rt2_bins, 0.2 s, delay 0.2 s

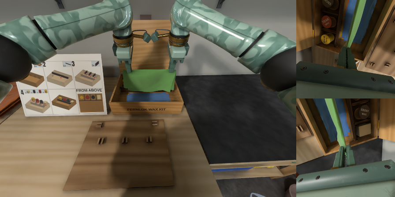R 664 -105 216, 24 0 -97, 97 1 24, 7. L 663 88 215, 24 1 -97, -97 -1 -24, 2. Base. Head 0 42. Camera 215 0 436, 74 0 -67, 0 -100 0

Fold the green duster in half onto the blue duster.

0 140 129 123 128 123 128 238 139 128 122 126 123 128 255 128 128 128 128 128
